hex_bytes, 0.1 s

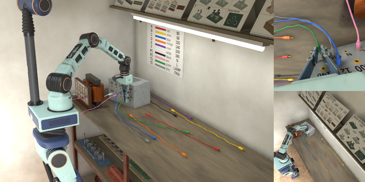R -82 896 2523, 3 100 2, -67 1 74, 12. Base. Camera 966, 0 31 95, 100 1 0

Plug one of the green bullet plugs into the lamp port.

7DC8017F47FF7FF7E4FFF800800800
